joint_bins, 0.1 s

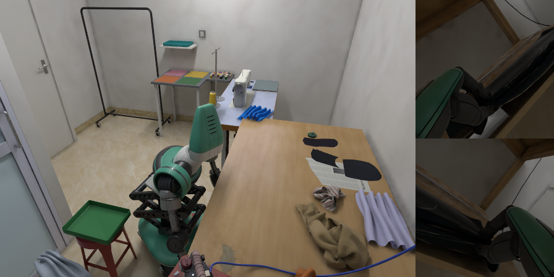R joints 45 25 -12 35 -4 28 31, 674 -412 308, 61 1 -79, 79 0 61, 0, tips 15 35 125, 25 48 125, 8 51 127, -10 43 56, -22 42 51. L joints 43 5 -51 55 -105 -24 129, 620 -33 308, 56 -22 -80, -75 27 -60, 0, tips 15 -35 125, 25 -48 125, 6 -50 126, -10 -43 56, -22 -42 51. Torso joints 8. Base. Camera 747 -1053 1731, -36 78 -51, 91 41 -1

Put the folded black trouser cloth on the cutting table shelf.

125 129 129 132 128 127 128 0 128 127 129 128 129 128 129 129 128 128 128 128 128 128 128 126 129 129 131 129 128 126 0 128 129 129 129 126 129 128 127 129 128 128 128 128 128 128 128 128 128 128
